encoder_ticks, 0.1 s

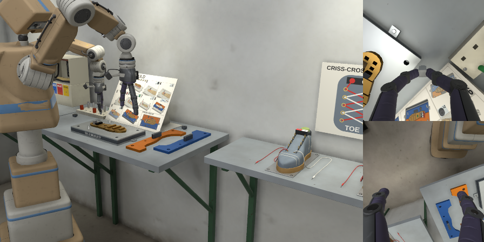R joints -19 145 28 120 -56 40 66, 327 -344 255, 0 0 -100, 0 100 0, 126, tips 0 -74 146, 0 74 147. L joints 108 42 -118 96 -72 10 27, 411 343 86, 1 1 -100, 43 90 1, 9, tips 0 11 145, 0 -14 146. Torso joints 528. Base. Camera -139 -1639 593, 45 85 -28, 88 -47 0
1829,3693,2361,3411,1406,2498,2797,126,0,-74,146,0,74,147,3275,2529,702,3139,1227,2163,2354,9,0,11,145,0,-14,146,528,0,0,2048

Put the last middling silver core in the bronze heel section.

1830,3693,2361,3411,1406,2498,2797,126,0,-74,146,0,74,147,3278,2513,719,3190,1223,2160,2537,0,0,-4,138,0,10,134,528,0,0,2048
